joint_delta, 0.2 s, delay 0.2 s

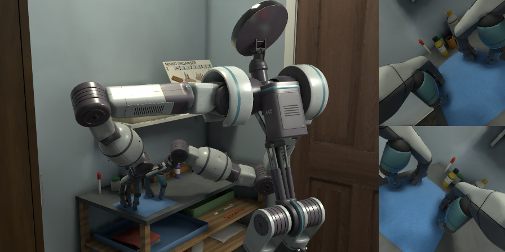R joints 42 1 -65 107 1 -85 34, 464 289 21, 0 -1 -100, 82 57 0, 31, tips 21 33 153, 30 84 154, 6 84 154. L joints 17 94 -49 134 5 -48 99, 405 433 21, -1 0 -100, -98 -22 1, 31, tips 21 -32 153, 30 -84 154, 6 -84 154. Torso joints 511. Base. Camera -1296 1068 718, 86 -47 -19, -48 -88 0

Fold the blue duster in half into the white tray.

R500501499499499501500496t501502500i500497500m500496500 L500498500499498499501494t500497500i500505500m500504501 B500500500
